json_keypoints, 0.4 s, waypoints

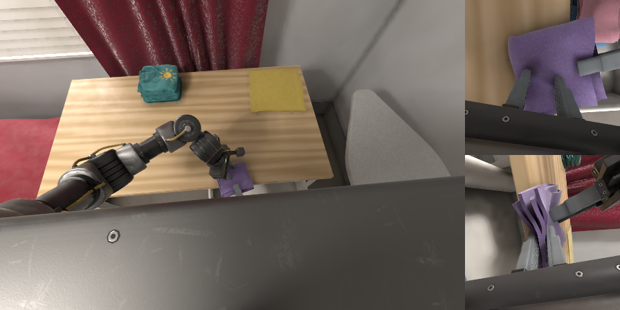R 300 -40 861, 94 24 -26, 25 7 97, 13. L 365 -20 877, -8 -33 -94, -97 24 0, 35. Base. Camera 109 -5 1617, 40 -4 -91, -9 -100 0
{"right": {"points": [187.8, -68.9, 892.2, 296.0, -41.5, 845.2, 304.3, -39.3, 877.1]}, "left": {"points": [375.0, 19.5, 990.0, 338.6, -13.5, 877.2, 391.6, -26.6, 877.1]}, "base": [0.0, 0.0, 0.000]}

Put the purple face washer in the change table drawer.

{"right": {"points": [187.1, -69.6, 891.1, 296.4, -42.0, 848.1, 302.7, -40.4, 872.6]}, "left": {"points": [374.2, 19.1, 988.8, 337.9, -13.9, 875.9, 390.8, -27.2, 876.0]}, "base": [0.1, 0.0, 0.000]}
